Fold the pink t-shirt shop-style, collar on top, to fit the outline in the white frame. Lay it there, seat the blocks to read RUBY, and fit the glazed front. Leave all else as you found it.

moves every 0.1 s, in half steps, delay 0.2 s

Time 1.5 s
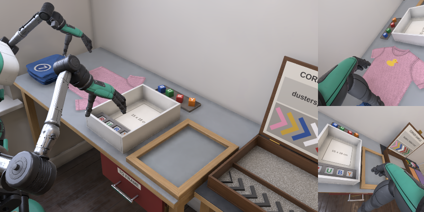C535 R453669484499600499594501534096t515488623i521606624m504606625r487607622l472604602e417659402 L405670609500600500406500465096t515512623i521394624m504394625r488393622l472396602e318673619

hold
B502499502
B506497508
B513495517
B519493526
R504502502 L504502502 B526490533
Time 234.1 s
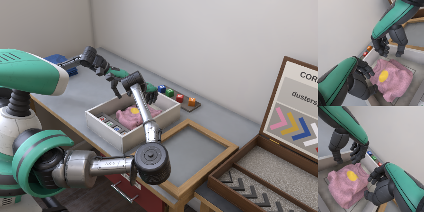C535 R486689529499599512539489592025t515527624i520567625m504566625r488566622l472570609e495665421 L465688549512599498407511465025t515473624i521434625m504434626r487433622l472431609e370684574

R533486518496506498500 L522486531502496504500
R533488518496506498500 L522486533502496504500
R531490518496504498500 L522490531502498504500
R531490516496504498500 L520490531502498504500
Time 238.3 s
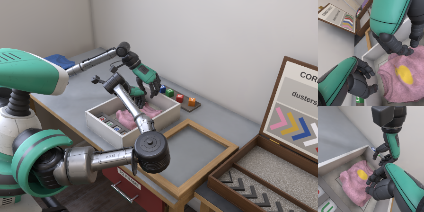C535 R471698530504600507548491587002t515538625i521556625m504555625r488556622l472558609e494664428 L489698560513597518418501557022t515471625i521435626m504434625r487434622l473432609e389683565

R482516501 L506524494504518498500
R484514501500502500500 L506520496502516498500
L502512498502510498500
R496504500
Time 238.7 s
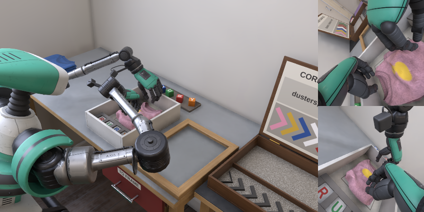C535 R468702530505600508549491586002t515538625i521556625m504555625r488556622l472558609e494665430 L491703559517597519426500567022t515471625i521435626m504434625r487434622l473432609e390685564

L500500498
hold
hold
R500506500 L498504500
R500512498 L498510498
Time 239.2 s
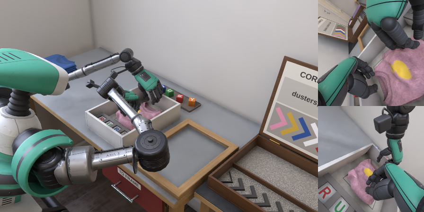C535 R467702530505600508550491586002t515538625i521556625m504555625r488556622l472558609e494665430 L491703559518596519427500568022t515471625i521435626m504434625r487434622l473432609e390686563

R500518498 L498516498
R500520500 L498518498
R500524500 L498520500
R500526500 L498522498500500502500
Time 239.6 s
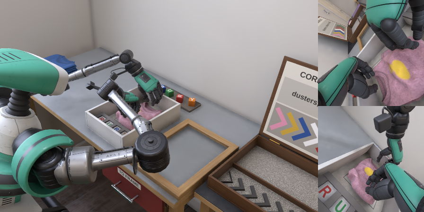C535 R467705530505600508550491586002t515538625i521556625m504555625r488556622l472558609e495666430 L491706559518596519427500568022t515471625i521435626m504434625r487434622l473432609e389688564

R498526498 L498522498
R500524498 L498520498
R500520500 L498518500
R500516500 L498514498e494502504
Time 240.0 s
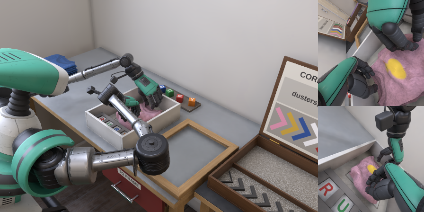C535 R467710530505600508550491586002t515538625i521556625m504555625r488556622l472558609e495669430 L491710558517597519427499568022t515471625i521435626m504434625r487434622l473432609e388690564

R498510500 L500508498
hold
hold
hold
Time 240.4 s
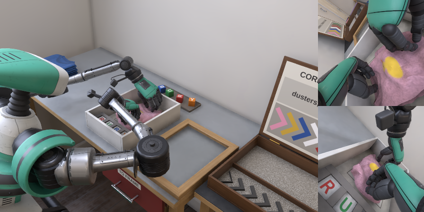C535 R467713530505600508550491586002t515538625i521556625m504555625r488556622l472558609e495670430 L490713558517597519427499568022t515471625i521435626m504434625r487434622l473432609e388690564

hold
R500500500 L500500500
R500502500 L500502500
L500504500
R500502500 L500504500
R500502500 L500504502
R500504500 L500504502
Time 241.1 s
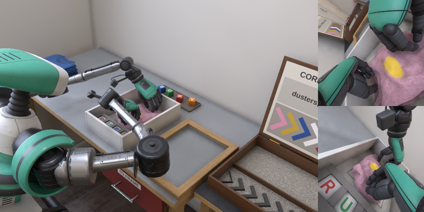C535 R467714530505600508550491586002t515538625i521556625m504555625r488556622l472558609e495670430 L491713558517597519427499568022t515471625i521435626m504434625r487434622l473432609e388690564

L500504500
R500502500 L500504500
R500502500
R500504500 L500504502
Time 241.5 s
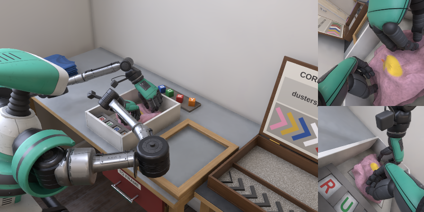C535 R467714530505600508550491586002t515538625i521556625m504555625r488556622l472558609e495670430 L491714559517597519427499568022t515471625i521435626m504434625r487434622l473432609e388691564

hold
L502504500
R500502500 Li500499500
hold
